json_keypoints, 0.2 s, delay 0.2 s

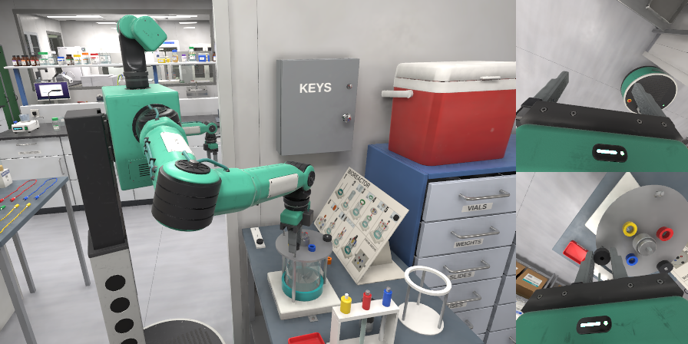R 356 -484 228, -1 0 -100, 80 60 0, 27. L 482 627 130, 0 0 -100, 0 -100 0, 110. Base. Camera -71 -1137 736, 41 84 -35, 90 -44 -2
{"right": {"points": [356.5, -484.2, 348.5, 337.1, -498.2, 228.6, 374.6, -470.0, 228.4]}, "left": {"points": [482.4, 626.8, 250.3, 482.1, 561.7, 130.4, 482.1, 691.7, 130.3]}, "base": [0.0, 0.0, 0.000]}

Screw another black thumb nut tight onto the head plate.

{"right": {"points": [355.7, -483.6, 338.9, 346.9, -489.6, 219.0, 363.2, -477.3, 218.9]}, "left": {"points": [482.6, 626.7, 250.3, 482.2, 561.7, 130.3, 482.2, 691.7, 130.3]}}
